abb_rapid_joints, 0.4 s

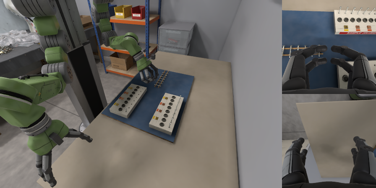R joints 47 -7 54 72 66 -145 -76, 403 -501 91, 18 0 -98, 0 100 0, 126, tips 18 -74 147, 18 74 147, -18 74 147, -18 -74 147. L joints -30 -41 65 83 140 87 -88, 484 33 72, 60 -7 -80, -5 -100 5, 8, tips 18 12 131, 18 -12 131, -18 -12 130, -18 12 130. Torso joints 695. Base. Camera 708 -557 516, -35 67 -66, 90 44 -3
T_ROB_R: MoveAbsJ [47.4,-7.2,53.6,72.2,65.6,-144.9,-76.2], vmax, fine, tool0;
T_ROB_R: g_MoveTo 126.1;
T_ROB_R: Set_thumb [18.4,-73.9,146.7];
T_ROB_R: Set_index [18.4,73.7,146.7];
T_ROB_R: Set_middle [-18.4,73.7,146.7];
T_ROB_R: Set_ring [-18.4,-73.7,146.7];
T_ROB_L: MoveAbsJ [-29.9,-41.4,65.4,83.3,140.3,86.9,-87.5], vmax, fine, tool0;
T_ROB_L: g_MoveTo 7.8;
T_ROB_L: Set_thumb [18.4,11.8,130.7];
T_ROB_L: Set_index [18.4,-12.0,130.6];
T_ROB_L: Set_middle [-18.4,-12.3,130.4];
T_ROB_L: Set_ring [-18.4,12.1,130.5];
Set_torso [695.5];
Set_base [0.0,0.0,0.0];

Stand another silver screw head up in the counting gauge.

T_ROB_R: MoveAbsJ [47.3,-7.2,53.6,72.3,65.5,-144.9,-76.2], vmax, fine, tool0;
T_ROB_L: MoveAbsJ [-5.9,-30.7,74.7,63.7,145.6,112.1,-121.8], vmax, fine, tool0;
T_ROB_L: g_MoveTo 7.6;
T_ROB_L: Set_thumb [18.4,11.6,131.1];
T_ROB_L: Set_index [18.4,-12.2,130.6];
T_ROB_L: Set_middle [-18.4,-12.4,130.4];
T_ROB_L: Set_ring [-18.4,12.4,130.4];
Set_base [-0.1,0.2,0.0];
